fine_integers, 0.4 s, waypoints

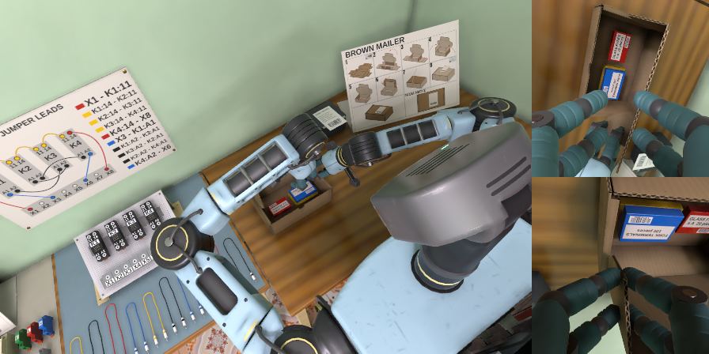R 496 -110 137, 61 20 -77, -15 98 13, 0, tips 19 -6 130, 19 7 131, -19 7 131, -19 -6 130. L 437 12 262, 37 -2 -93, 91 22 35, 20, tips 19 18 131, 19 -18 131, -19 -18 131, -19 18 131. Base. Camera 3 222 888, 59 -18 -79, -50 -85 -18
49632,-10975,13652,-1357,24592,2284,0,1878,-563,12970,1857,739,13069,-1857,721,13072,-1857,-617,13046,43672,1249,26182,17631,22032,3175,2016,1868,1838,13052,1857,-1798,13074,-1857,-1809,13082,-1857,1846,13068,0,0,0

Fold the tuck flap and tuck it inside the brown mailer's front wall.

49621,-10985,13651,-1372,24547,2312,0,1876,838,12269,1857,-1673,11611,-1857,-2080,11171,-1857,1082,12146,45284,-1162,26781,20240,20460,3609,2065,1868,1859,13054,1857,-1778,13077,-1857,-1842,13100,-1857,1857,13063,0,-2,-1
